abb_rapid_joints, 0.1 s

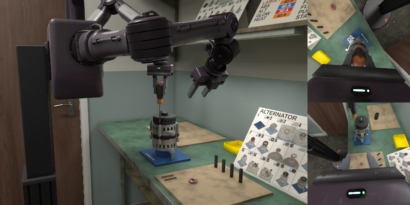R joints 93 81 -83 105 -77 43 33, 432 -270 366, 0 71 -71, 100 0 0, 50. L joints 143 6 -129 110 -43 39 -120, 416 13 342, 0 1 -100, -74 67 0, 33. Torso joints 888. Base. Camera -87 -1055 494, 40 90 -17, 91 -40 0
T_ROB_R: MoveAbsJ [93.2,81.3,-82.7,104.9,-77.1,43.2,32.7], vmax, fine, tool0;
T_ROB_R: g_MoveTo 49.6;
T_ROB_L: MoveAbsJ [142.8,6.4,-129.2,110.5,-43.1,39.0,-120.5], vmax, fine, tool0;
T_ROB_L: g_MoveTo 32.8;
Set_torso [887.8];
Set_base [0.0,0.0,0.0];

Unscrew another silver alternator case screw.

T_ROB_R: MoveAbsJ [93.3,81.3,-82.7,104.8,-77.3,43.3,32.6], vmax, fine, tool0;
T_ROB_L: MoveAbsJ [139.3,8.6,-125.8,110.2,-48.5,36.9,-94.2], vmax, fine, tool0;
T_ROB_L: g_MoveTo 23.2;
Set_torso [886.8];
Set_base [0.1,0.1,0.0];
